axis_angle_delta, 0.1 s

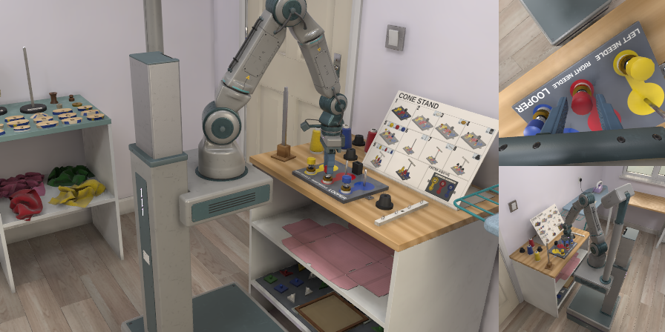R 411 -103 826, 0 0 -100, 48 88 0, 41. Base. Camera -706 -1329 1524, 50 77 -39, 84 -54 1

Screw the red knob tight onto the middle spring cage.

position: 0.1 0.0 0.0; rotation: 0.01 0.00 1.00 7.4
base: 0.0 0.0 0.0
